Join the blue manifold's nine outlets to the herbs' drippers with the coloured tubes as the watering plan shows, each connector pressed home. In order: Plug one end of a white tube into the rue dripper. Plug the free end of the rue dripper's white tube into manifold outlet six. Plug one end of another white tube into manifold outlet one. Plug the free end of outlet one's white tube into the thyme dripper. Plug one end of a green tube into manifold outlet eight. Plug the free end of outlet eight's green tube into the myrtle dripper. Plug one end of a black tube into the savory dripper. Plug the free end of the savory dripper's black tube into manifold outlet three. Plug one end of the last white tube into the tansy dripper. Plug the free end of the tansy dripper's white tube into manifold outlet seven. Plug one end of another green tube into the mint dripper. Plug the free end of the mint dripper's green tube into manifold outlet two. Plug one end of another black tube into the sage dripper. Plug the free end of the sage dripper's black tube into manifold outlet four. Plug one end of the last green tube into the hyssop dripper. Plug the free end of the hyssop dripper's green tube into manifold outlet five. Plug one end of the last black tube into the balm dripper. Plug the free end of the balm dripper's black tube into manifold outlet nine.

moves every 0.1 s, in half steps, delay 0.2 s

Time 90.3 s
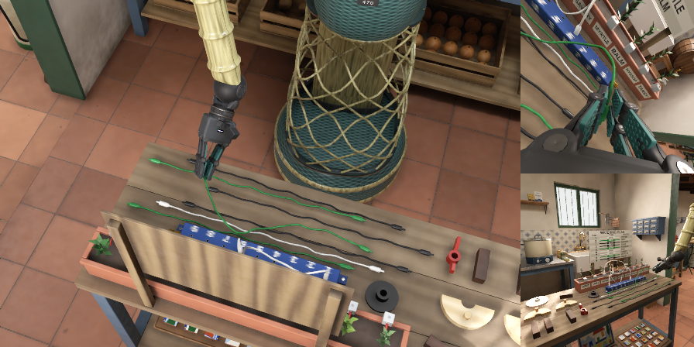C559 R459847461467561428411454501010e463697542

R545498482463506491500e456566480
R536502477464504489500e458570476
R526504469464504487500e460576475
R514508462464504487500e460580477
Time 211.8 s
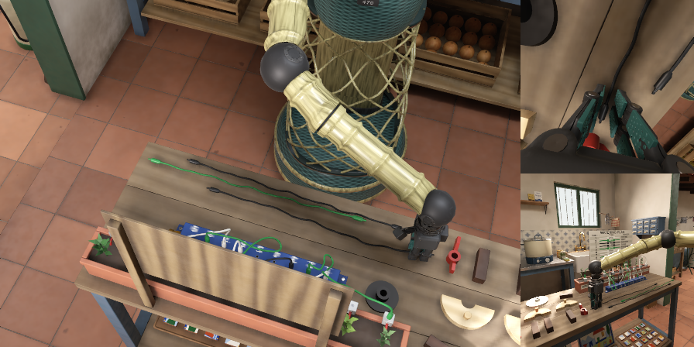C559 R599874414504600499516500599020e511779490

hold
hold
R500488500
R498466499
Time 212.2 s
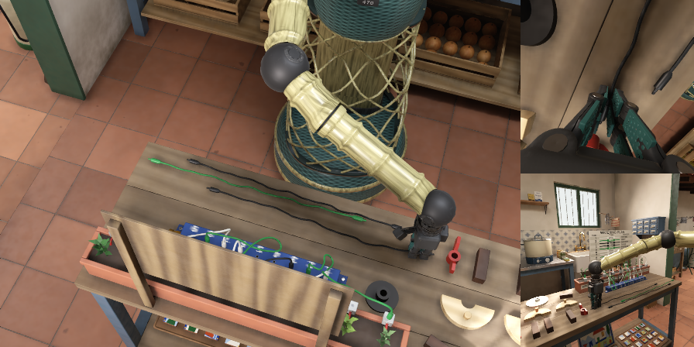C559 R599874414504600500516500599010e511779490

R496438501499496504500
R492416504498490512500
R487412506496482518500
R483424506494478523500
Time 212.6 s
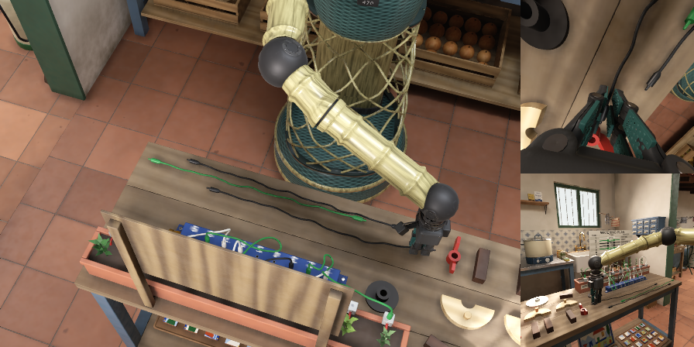C559 R597862414500600498513502599010e510770491

R476436508495476526500
R474442507495474526500e508448507
R474448507493472525500e503450510
R469456508490474526500e502448511
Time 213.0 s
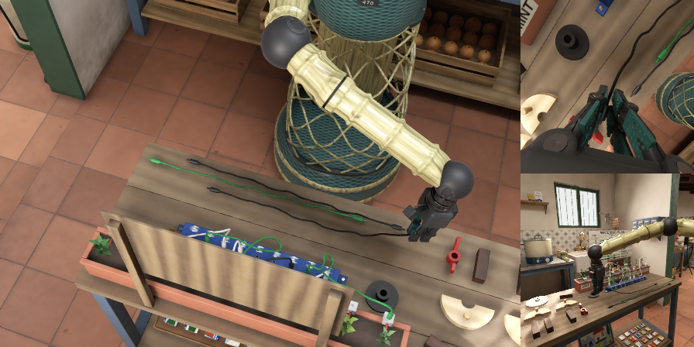C559 R593849415486599493496507600010e511759492

R465462508490474526500
R461468507489474524500
R460476505490474522500
R456484503487474523500
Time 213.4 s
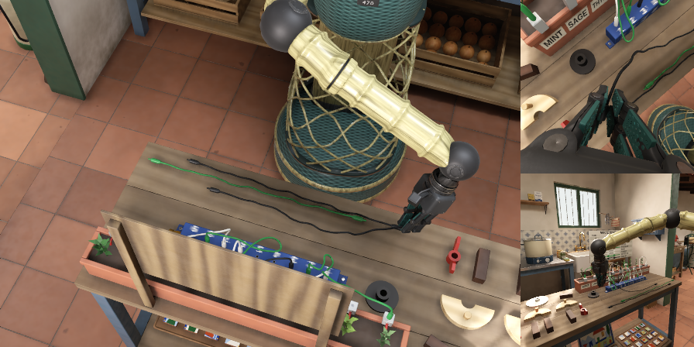C559 R585839417469593479471512595010e510746495

R457488501487474523500
R456490499485476522500
R458494491484476522500
R464496482484476522500
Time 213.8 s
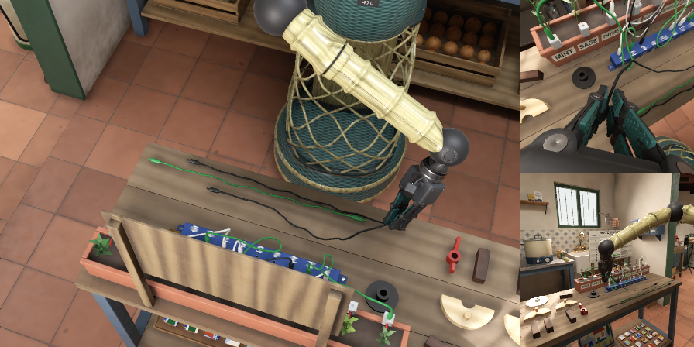C559 R575836417459583463451514586010e507737499

R468498476482476521500
R475498470479476522500
R478500466479478522500
R481500465479480522500
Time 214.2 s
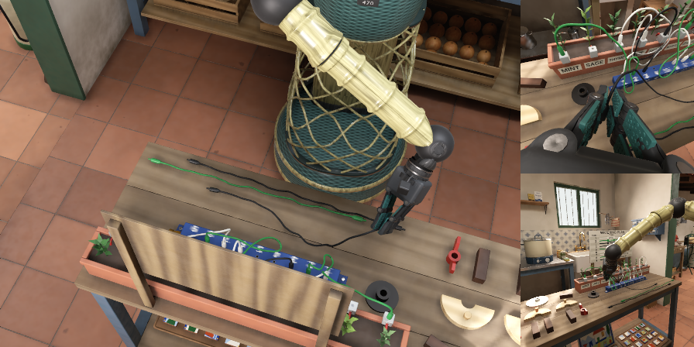C559 R568835412455570444433516573010e507732500

R481500465477480521500
R483500466477480521500
R485500467477482521500
R486500467475482521500
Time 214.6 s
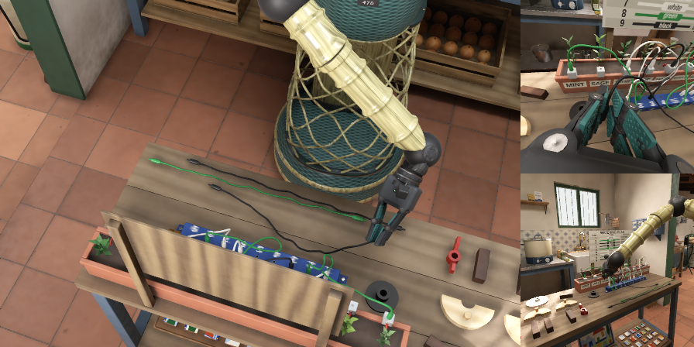C559 R563835404455552427420514559010e510731500

R486500467475484523500
R485500467475484523500
R486500467475484523500
R486500469475486523500
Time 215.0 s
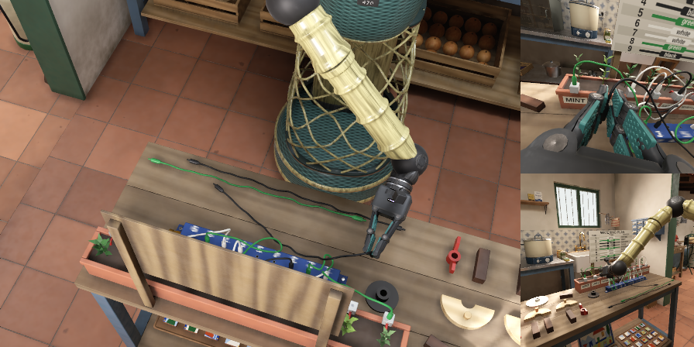C559 R560835397459530414412510546010e515734499

R481502459477488523500
R475502442480490520500e520534486
R472504432484492513500e513536488
R472506432e500536489
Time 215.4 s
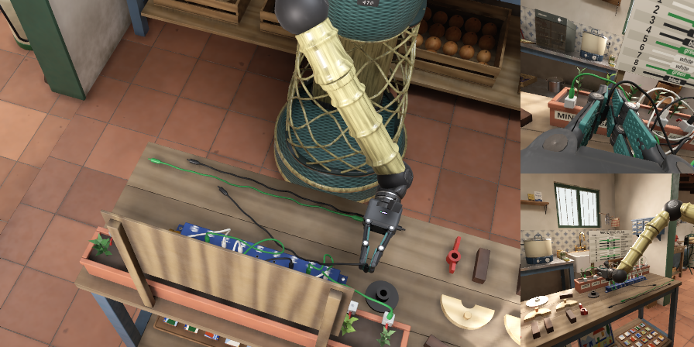C559 R556835387464508407407501536010e520740496

R476504442e496528492
R483502460
R489502477
R494500487
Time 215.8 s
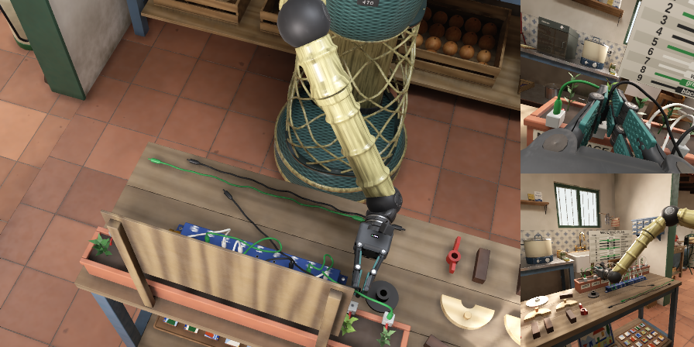C559 R551837374466504406406500534010e520746494

R496500492
hold
hold
hold
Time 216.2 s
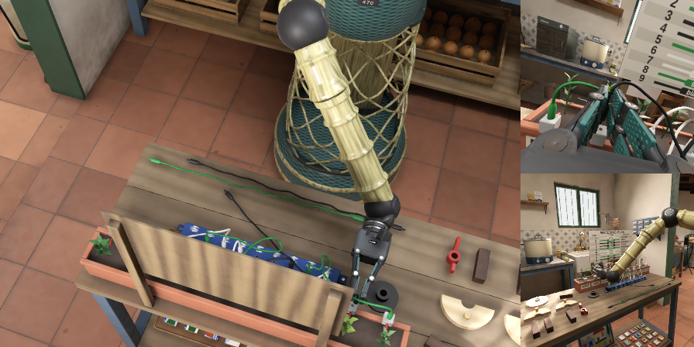C559 R550837372466504406406500534010e520748494

hold
hold
hold
hold
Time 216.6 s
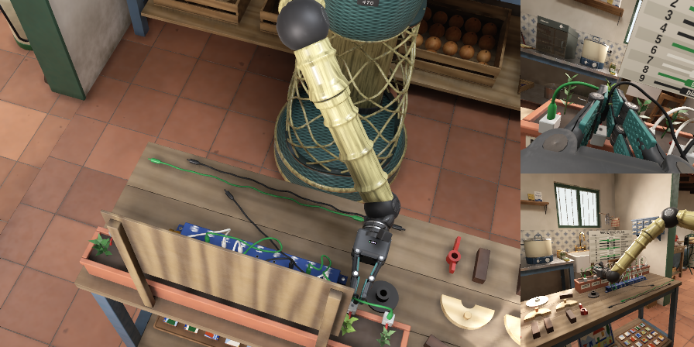C559 R550837372466504406406500534010e520748494

hold
hold
hold
hold
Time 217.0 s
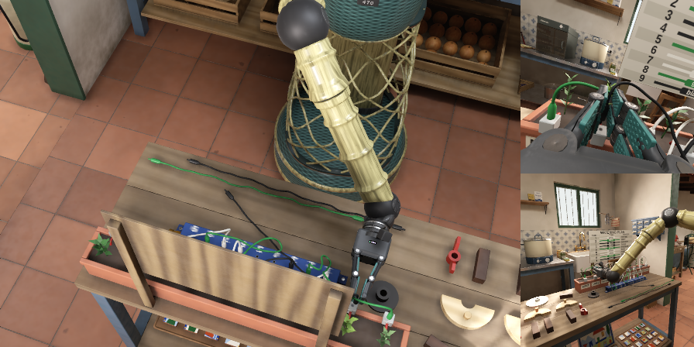C559 R550837372466504406406500534010e520748494

hold
R497504501
R493508502
R494512500
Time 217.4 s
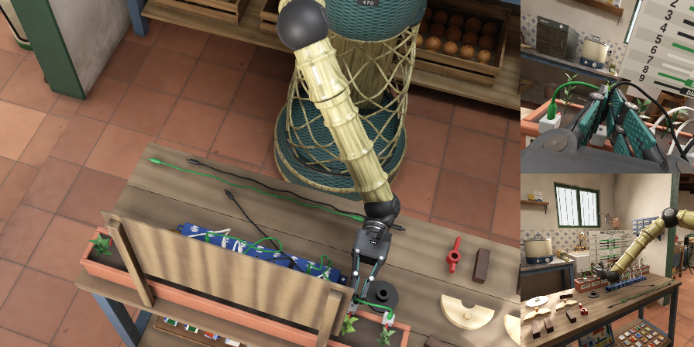C559 R550837372466504406406500534010e520748494

R498512499
R502514501
R502514501
R499510502
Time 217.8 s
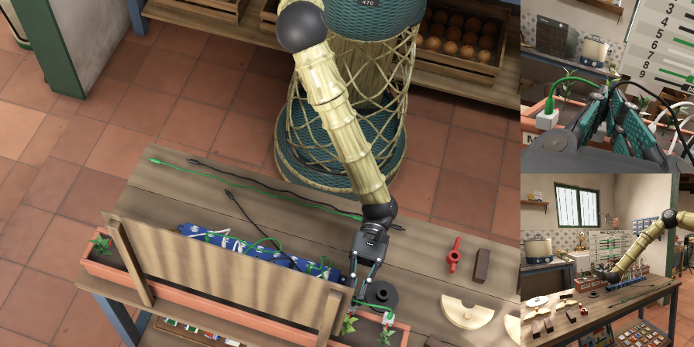C559 R549840372466504406406500534010e520750493

hold
hold
hold
hold
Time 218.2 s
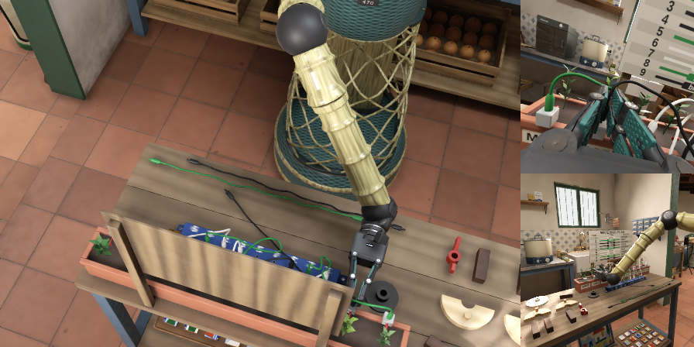C559 R549841372466503406406500534010e520751493

R502510501
R502518501
R501522503
R501524503
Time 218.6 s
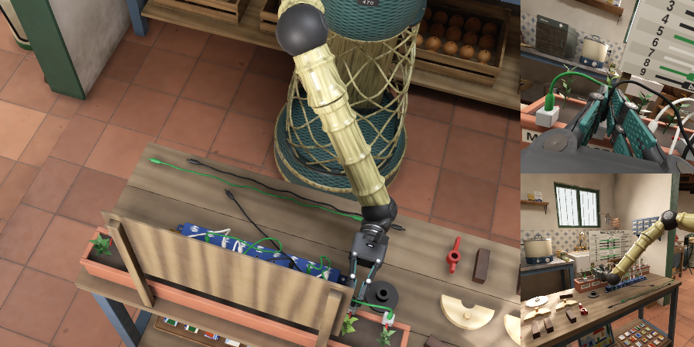C559 R549842372466503406406500534010e520752493

hold
R502512501
R502506501
R502500501
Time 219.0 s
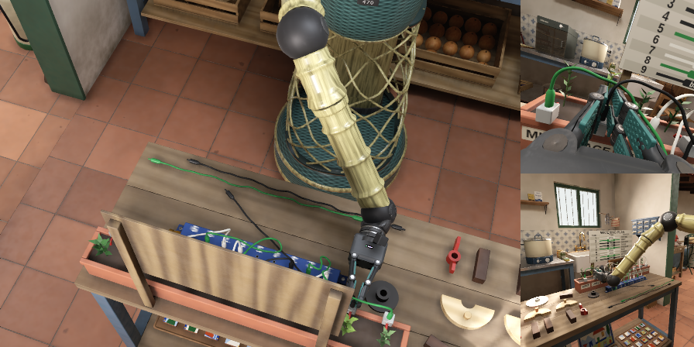C559 R549843372466502406406500534010e520753492

hold
hold
hold
hold
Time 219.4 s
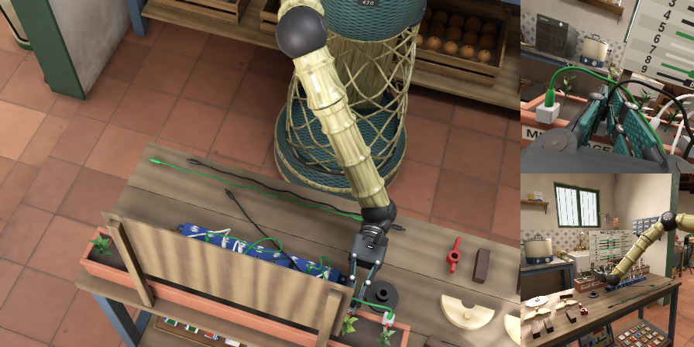C559 R549843372466503406406500534010e520753493

hold
hold
hold
hold
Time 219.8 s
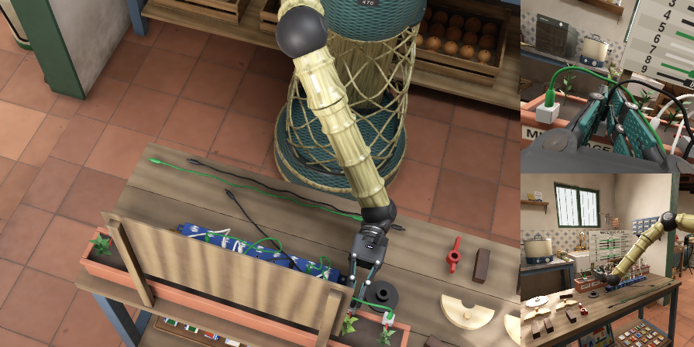C559 R549843372466503406406500534010e520753493

R502500501502500501533
hold
R501500503501500498500
hold
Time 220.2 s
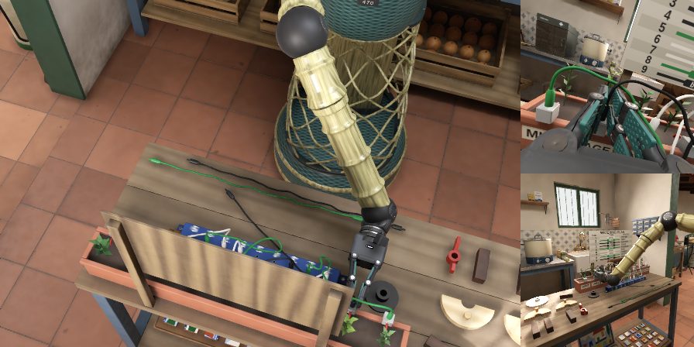C559 R549843372466504406406500534022e520753493

R498498499
hold
R502500507
R511498529e507480505
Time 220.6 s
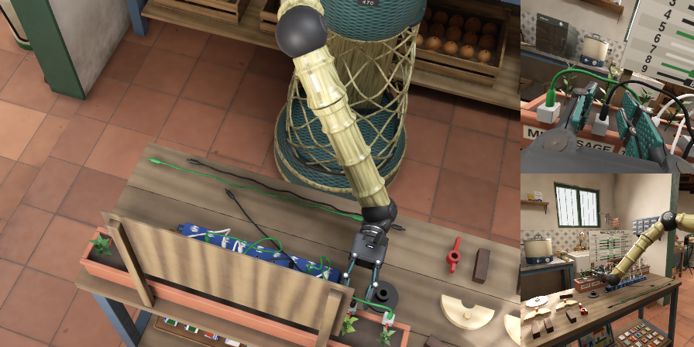C559 R549843372466504406406500534044e520752493

R519496552502498501500
R530496575504496501500
R533496589508492503500
R535498596516484504500e490432522
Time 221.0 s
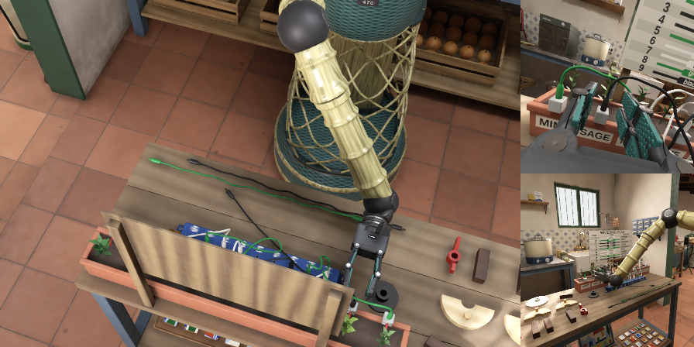C559 R553843383467505406405500533044e520746494

R539496597522476504500e490420528
R541494598526474505500
R537494597527474508500
R530492598527474508500e480424537
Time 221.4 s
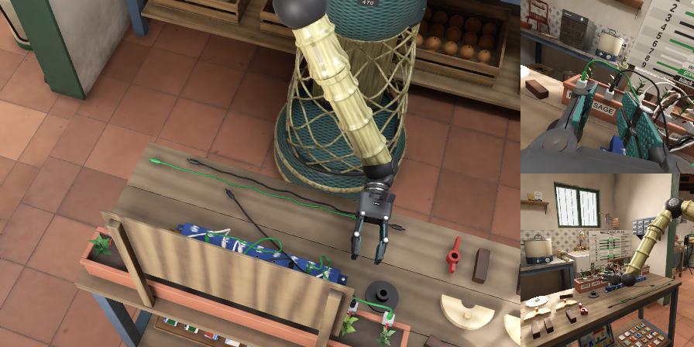C559 R561842404482519403402493517044e517730500

R512490596527476508500e476422542
R474490582529476508500e451424548
R436492564528476510500e422428555
R411496551530476511500e412436559
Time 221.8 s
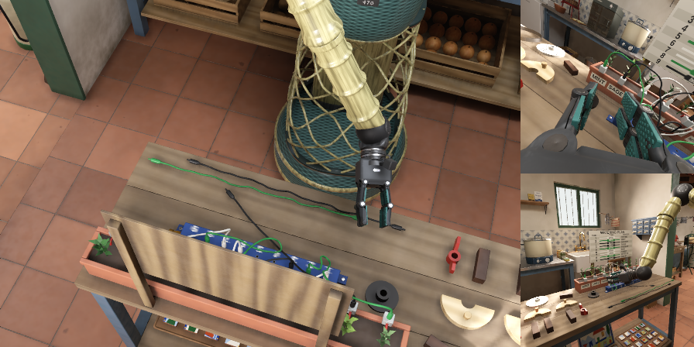C559 R564840423496535406401486499044e513718506

R403498543530478511500e415440565
R403496539532478512500e427442567
R403496539532480512500e439444567
R398494539532482512500e457446565
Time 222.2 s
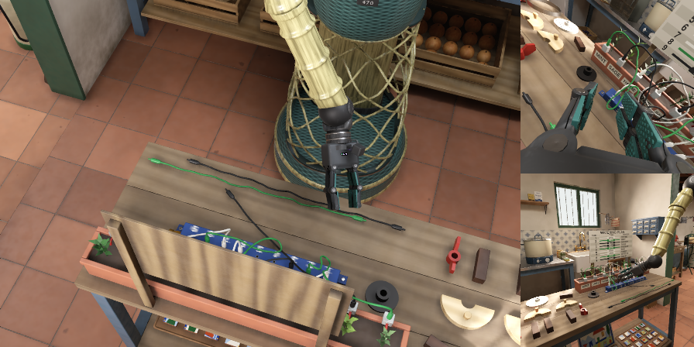C559 R542839434509557418405480476044e492701522

R398496539533484514500e475446561
R400496540533486514500e493450553
R403496539536486513500
R401494538536488513500
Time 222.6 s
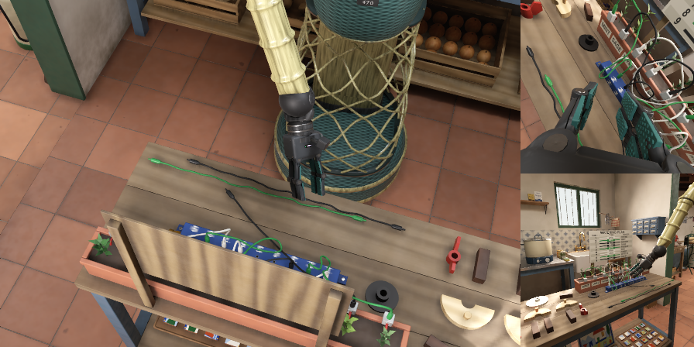C559 R520838443512575435411479459044e484691535

R399494538535490515500
R400496540535490515500
R401494538536492513500
R401498538538494514500
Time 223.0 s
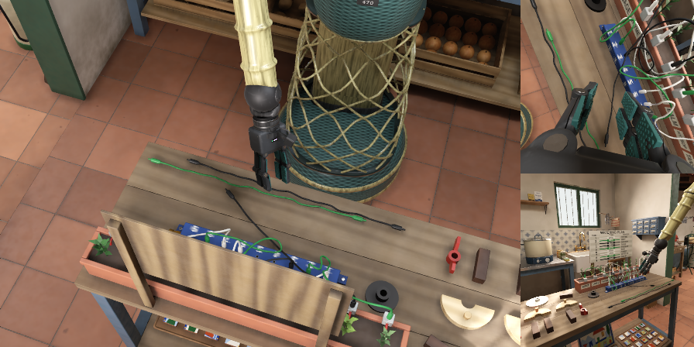C559 R500838451509589455417482448044e486685541

R406510536538494514500e534506478
R428538527538494512500e528530453
R448564519536494511500e537550428
R473578509531496509500e542562421
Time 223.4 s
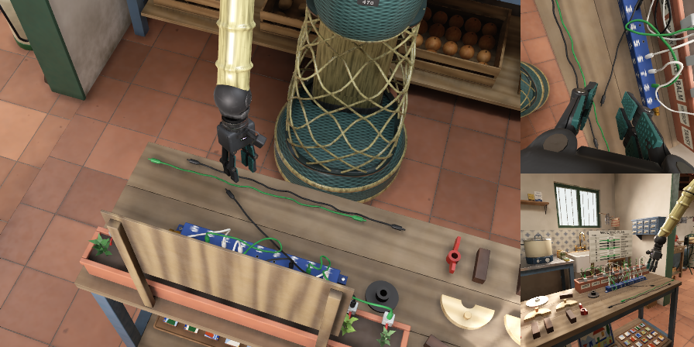C559 R478841460503599484421492439044e493685537

R493572502523498506500
R500554500513498505500
R499534502508498503500
R501518503
